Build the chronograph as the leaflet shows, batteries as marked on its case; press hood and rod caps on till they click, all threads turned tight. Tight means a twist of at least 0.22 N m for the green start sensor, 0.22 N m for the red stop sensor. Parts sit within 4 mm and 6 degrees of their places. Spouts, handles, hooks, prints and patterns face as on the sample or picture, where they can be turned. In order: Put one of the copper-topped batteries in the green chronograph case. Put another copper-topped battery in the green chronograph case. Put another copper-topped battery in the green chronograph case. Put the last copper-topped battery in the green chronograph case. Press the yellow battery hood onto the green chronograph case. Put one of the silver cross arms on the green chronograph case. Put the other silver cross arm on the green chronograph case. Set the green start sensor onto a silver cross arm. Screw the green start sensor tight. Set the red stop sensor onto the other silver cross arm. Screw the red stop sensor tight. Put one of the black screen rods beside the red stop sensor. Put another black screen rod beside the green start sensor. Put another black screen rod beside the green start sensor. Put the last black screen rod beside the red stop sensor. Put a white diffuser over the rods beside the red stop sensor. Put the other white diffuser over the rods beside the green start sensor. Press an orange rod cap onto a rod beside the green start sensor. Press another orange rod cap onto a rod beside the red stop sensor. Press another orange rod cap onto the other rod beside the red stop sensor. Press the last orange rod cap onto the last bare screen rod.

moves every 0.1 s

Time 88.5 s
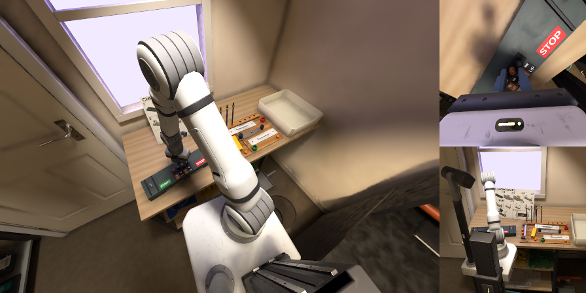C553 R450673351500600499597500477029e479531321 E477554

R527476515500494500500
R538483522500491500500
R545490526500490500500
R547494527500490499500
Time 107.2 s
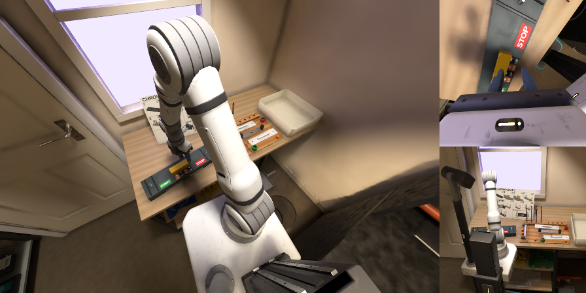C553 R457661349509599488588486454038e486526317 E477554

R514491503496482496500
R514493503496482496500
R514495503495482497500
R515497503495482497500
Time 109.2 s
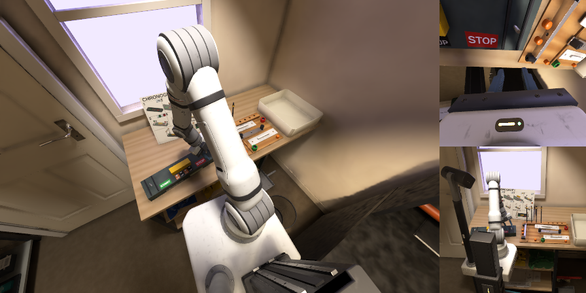C553 R490666358550587497551473582038e485532327 E477554

R515506505496482497500
R515506505495482497500
R515506505495483497500
R515506505496483496500
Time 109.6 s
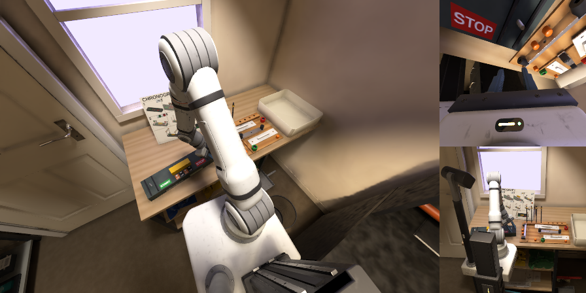C553 R497669360554584505527478594038e485533329 E477554

R515505505496482496500
R514506505495482497500
R514506506495482497500
R514506506496482497500
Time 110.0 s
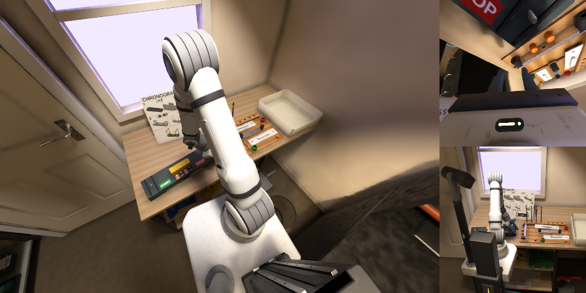C553 R503671363556582513500484599038e485534332 E477554

R514506505496482497500
R514506505495482496500
R514506505495482496500
R514506505496482497500
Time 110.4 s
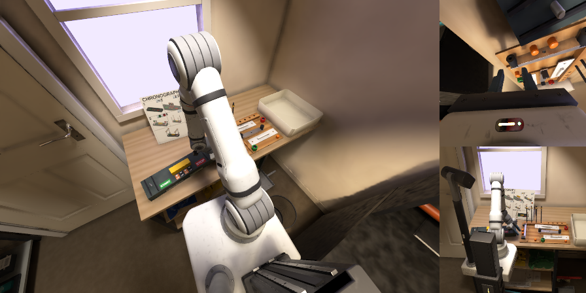C553 R509674365555581522472492596038e487536335 E477554

R513506505496483497500
R512509504496485497500
R509512504497488498500
R505512502498493499500
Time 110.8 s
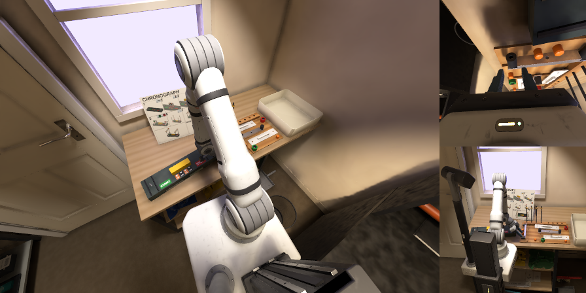C553 R515678367552580530451499587038e489539339 E477554

R502510501
R500507500500499500500
R500504500
hold
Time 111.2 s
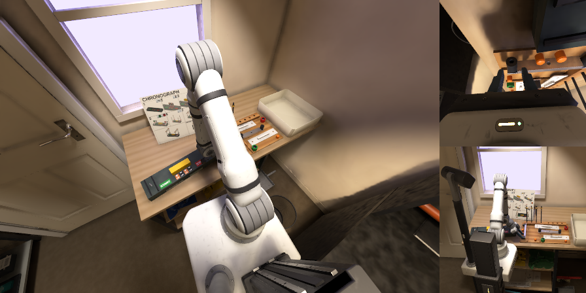C553 R515681367551580531449500586038e488542342 E477554

hold
R500500500
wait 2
R500502500501500498500
R501506500502500497500
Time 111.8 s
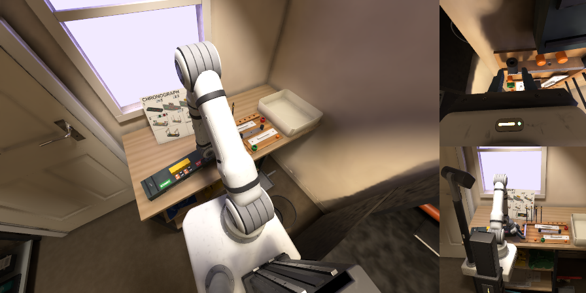C553 R515682367552580531449500586038e487543343 E477554

R501510500502501496500
R501512500502501496500
R500511501
R500508501
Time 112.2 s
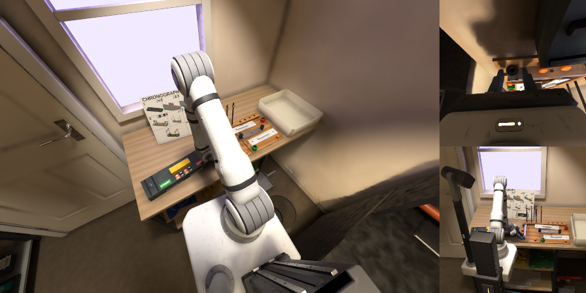C553 R515687367556576533450500586038e482549347 E477554

R501504500
hold
hold
R500500500500500500462
hold
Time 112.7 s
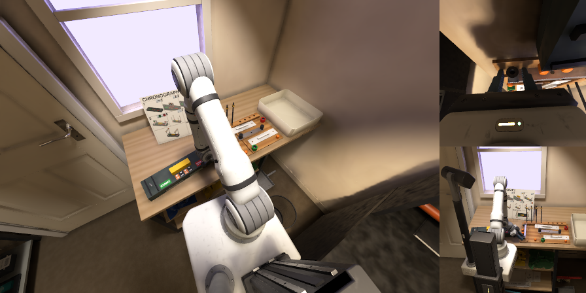C553 R515688367556576533450500586034e482550348 E477554

hold
hold
hold
hold
R500498499
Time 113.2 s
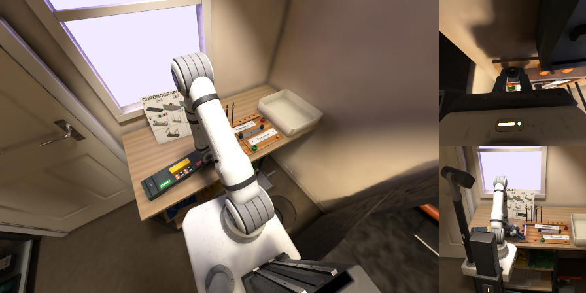C553 R515688367556576533450500586026e482550348 E477554

R500491499
R498482499
R491469496498500504500
R482459492495499508500
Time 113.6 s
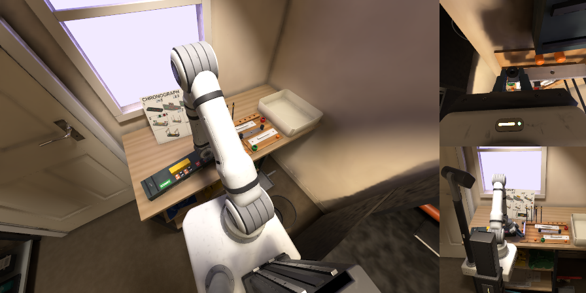C553 R514681366555578531449501586026e485542341 E477554

R475455488493498511500
R471456485491498513500
R468456485490499514500
R467456485490499514500
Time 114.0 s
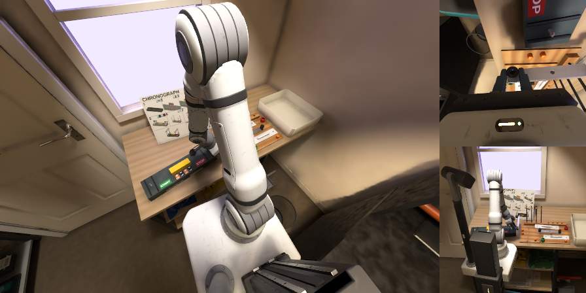C553 R500659360536591520447503585026e497523318 E477554

R462461487489498515500
R456467489489498516500
R449477494489498516500
R444487497489498515500
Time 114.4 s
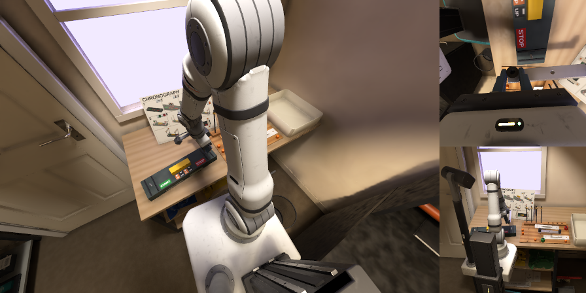C553 R484648356517598507443504582026e504516305 E477554

R441495501489499515500
R440499503489499515500
R441500503489499515500
R441500502490499515500
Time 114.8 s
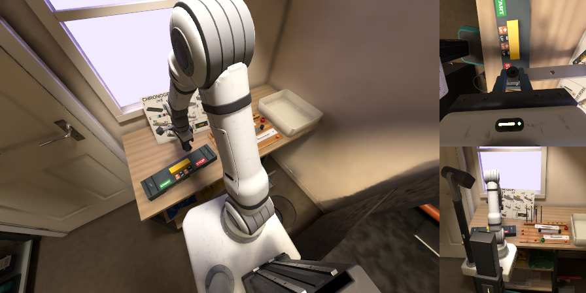C553 R456646357494599489440505580026e497520311 E477554

R440499503490498515500
R441499503489498515500
R442503504489499515500
R444509506489499515500
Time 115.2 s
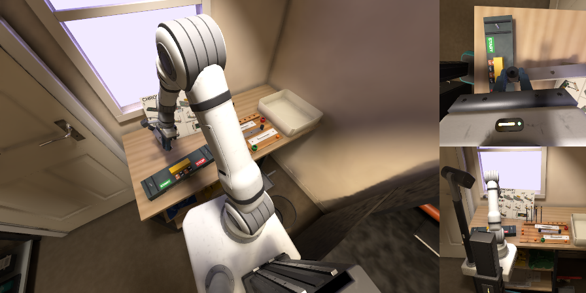C553 R431647358474593473436505577026e488526320 E477554

R449518510489499516500
R455528514489499516500
R462535517489499515500
R467539518489499514500
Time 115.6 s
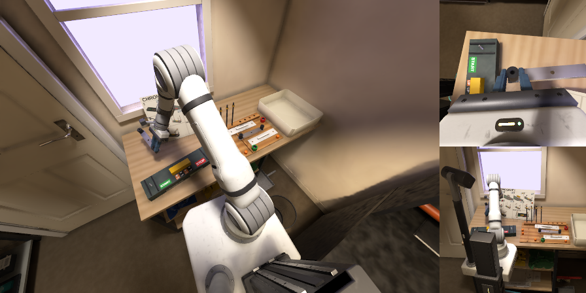C553 R412659364456579458433503574026e477542336 E477554

R471540518490499514500
R474538517491499513500
R480532513493500510500
R488527508495500506500
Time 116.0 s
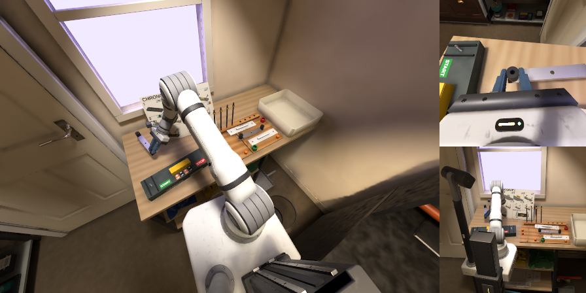C553 R403672370446567449432501573026e470564350 E477554

R495520503498500503500
R499513501
R500507500
R500504500500500501500
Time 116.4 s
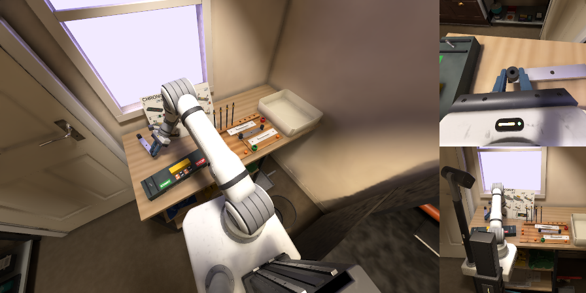C553 R401679371444564447432501573026e468570353 E477554

hold
hold
hold
R501499500501500501500
hold
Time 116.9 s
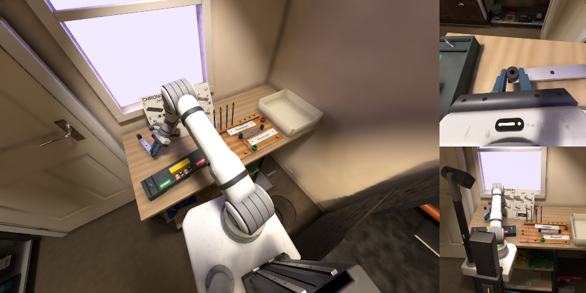C553 R401679371444564447432501573026e468571353 E477554

hold
hold
R500504499501500500500
R500509499
R500511500501500499500
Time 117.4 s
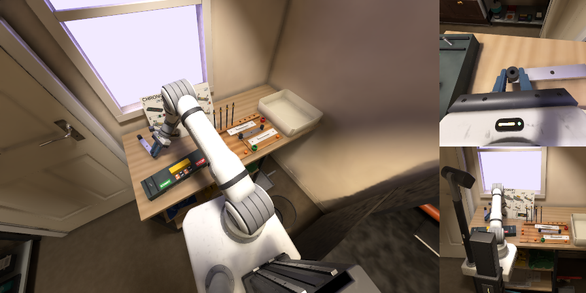C553 R401682371444564448432500573026e468572353 E477554

R500511501
R500510500
R500508499500500500512
hold
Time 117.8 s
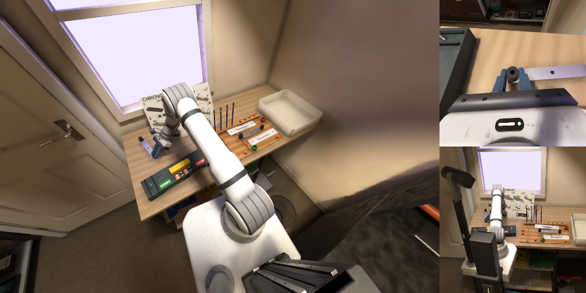C553 R401686371445565448432501573026e467575354 E477554

R500500500
hold
R500499500
R500492500
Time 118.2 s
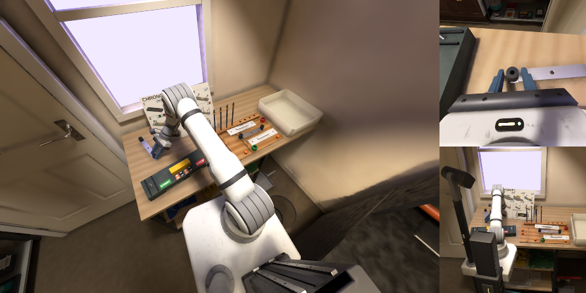C553 R401686371445565448432501573038e466575354 E477554

R500483500500500500508
R499476501500503498500
R498475502500507495500
R496484503500511493500
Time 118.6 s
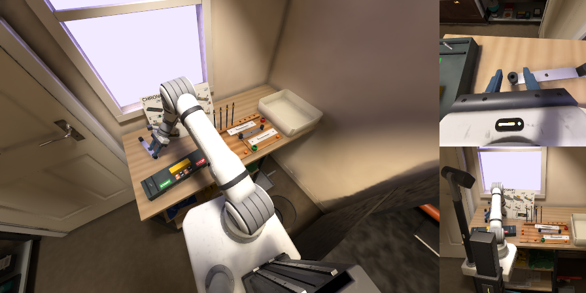C553 R401677372445567451435503576046e468567351 E477554

R495495504500514491500
R495500505500515490500
R495501505500516489500
R495500505500516489500
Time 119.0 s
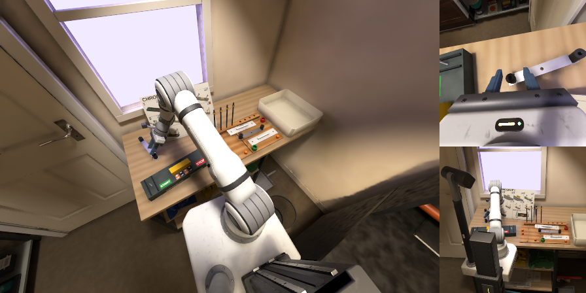C553 R399676374445575463455511589046e467562347 E477554

R496501505500516490500
R496501505500515490500
R495500505500515490500
R495500505500516490500
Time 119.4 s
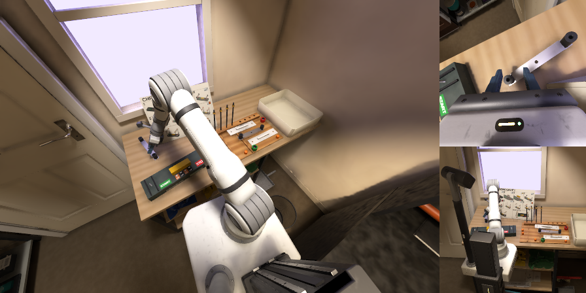C553 R397676376449582473476516596046e466559343 E477554

R496501504500516489500
R497500505500516489500
R497500505500516490500
R497500504500516490500
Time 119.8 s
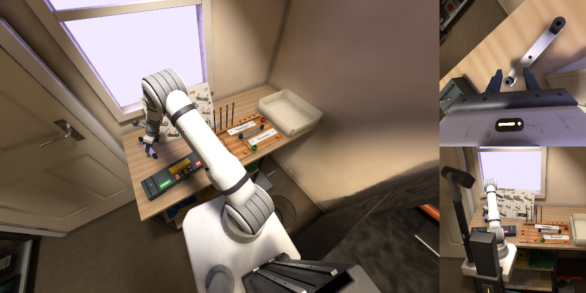C553 R395677378459590485505518598046e463557339 E477554

R497500504500516489500
R496500504500516489500
R497501504500516490500
R497501504500516490500
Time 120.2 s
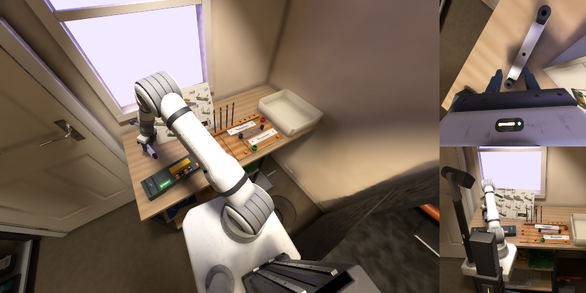C553 R394677380471595494531516594046e460558336 E477554

R497500504500516490500
R497499504500516489500
R498500503500516489500
R498500503500516490500
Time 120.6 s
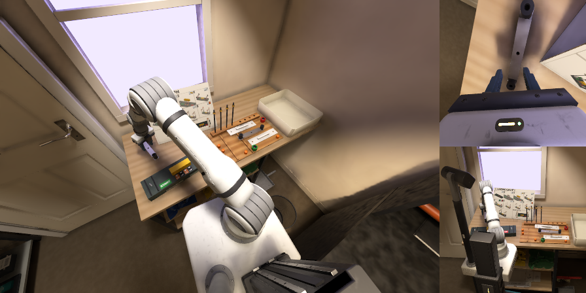C553 R392677382485599499554509584046e455561335 E477554

R497500503500516490500
R498503503500515491500
R498507502500512492500
R499510501500507495500
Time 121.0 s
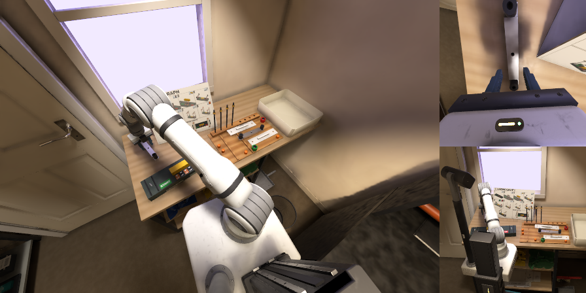C553 R391678383498600500571501570046e451566334 E477554

R500510500
R500507500
R500503500
hold
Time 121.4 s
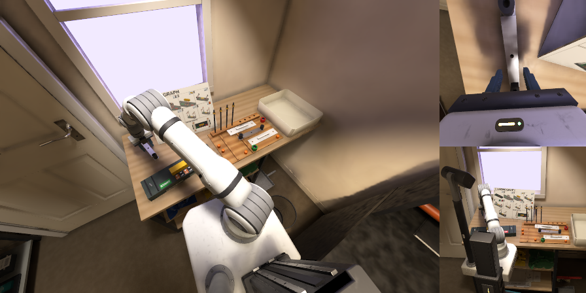C553 R391681383500600500573500569046e450569335 E477554

hold
R500500500
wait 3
R500505500
R500511500
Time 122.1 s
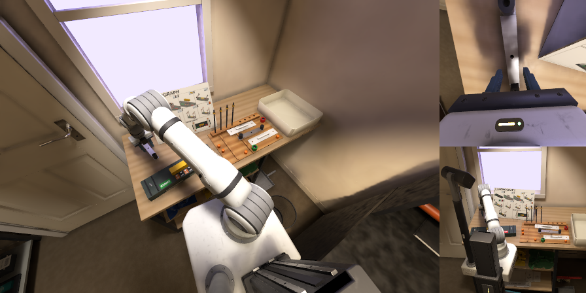C553 R391683383500600500572500569046e450570335 E477554

R501516500
R501517500
R500514500500501501500
R500511500
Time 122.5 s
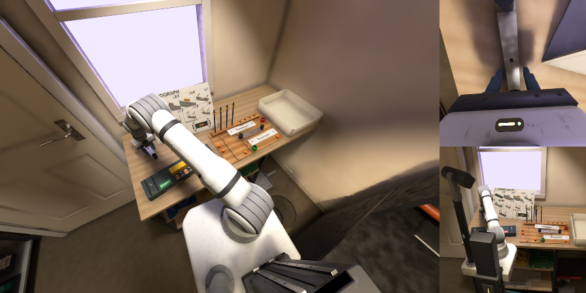C553 R391690383499600500573500568046e448574336 E477554

R500506500500500500500
hold
hold
R500499499500500500460
R500499500500500500460
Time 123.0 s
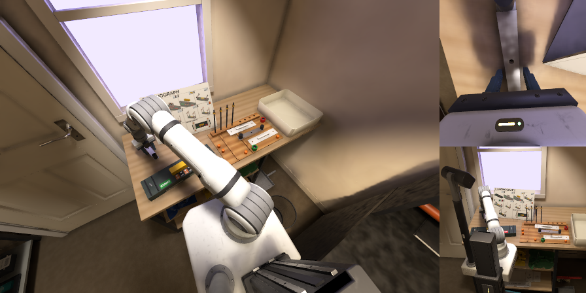C553 R391691383500600500573500569045e448575336 E477554

R500500500500500500460
R501500500500500500460
hold
hold
R500498500
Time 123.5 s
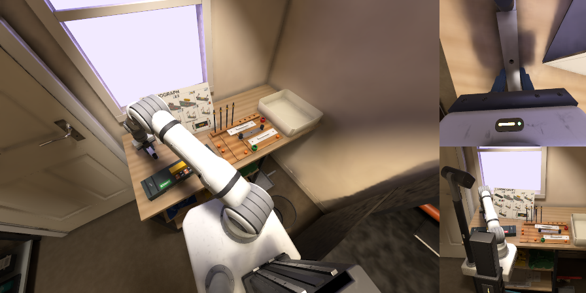C553 R391691383500600500573500569030e448575337 E477554

R500492500
R500482499
R505471496
R511464492
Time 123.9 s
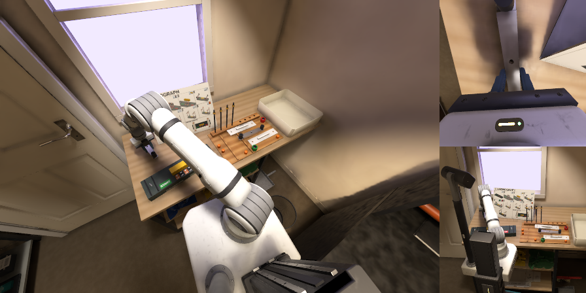C553 R392684382500600500573500569030e450570335 E477554

R522465484500501500500
R533470477500502500500
R540473474500502500500
R543476476500502500500
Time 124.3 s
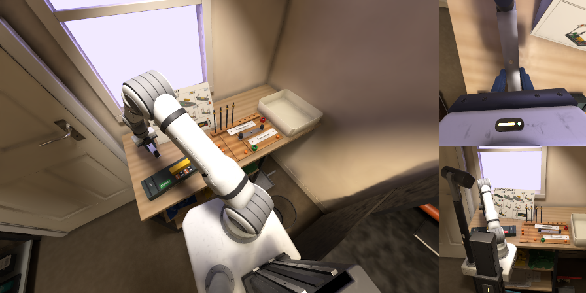C553 R405671374499600500574500567030e459551329 E477554

R547481481500502500500
R550486487499502500500
R553492493499502499500
R554496498500502499500
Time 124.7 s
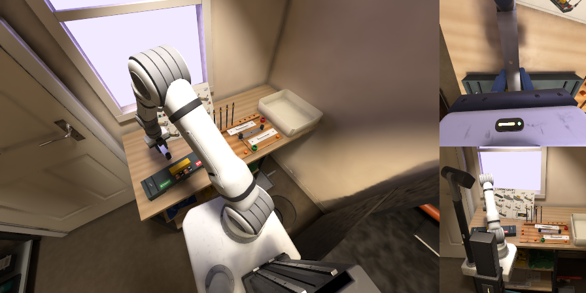C553 R426665368499600500576501565030e471537324 E477554

R554499501500502500500
R554499501500502500500
R555499501
R554499501500502500500
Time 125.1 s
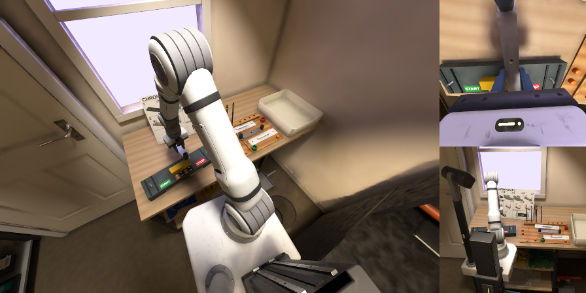C553 R449665367499600500578501563030e484531325 E477554

R554499502
R554499502500502499500
R553499501500502499500
R550500501
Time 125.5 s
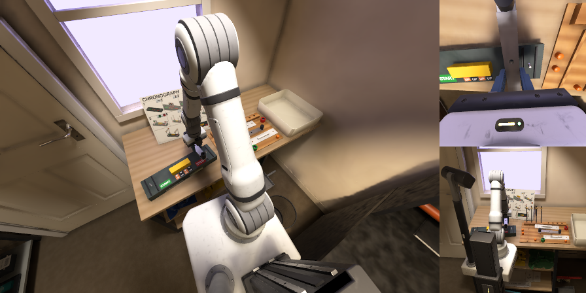C553 R473665368499600500580501561030e496527325 E477554

R539505501500501500500
R527509501
R514511501
R505510501
